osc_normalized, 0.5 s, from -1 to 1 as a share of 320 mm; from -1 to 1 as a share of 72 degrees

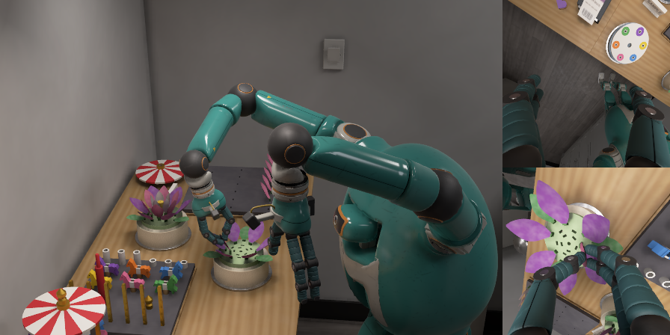R 412 -240 131, -26 3 -97, 97 0 -26, 0, tips 0 -8 145, 12 6 147, -12 5 147. L 489 375 440, 0 1 -100, 0 -100 -1, 126, tips 0 75 145, 12 -74 147, -12 -74 147. Base. Camera 914 1305 1148, -32 -84 -45, -93 37 -2

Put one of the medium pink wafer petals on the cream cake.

[0.000, 0.005, -0.006, -0.020, 0.003, 0.000, 1.00, 0.000, -0.012, 0.005, 0.000, 0.009, 0.005, 0.000, 0.012, 0.006, 0.000, 0.000, 0.000, 0.000, 0.000, 0.000, -1.00, 0.000, 0.000, 0.000, 0.000, 0.000, 0.000, 0.000, 0.000, 0.000, 0.000, 0.000, 0.000]
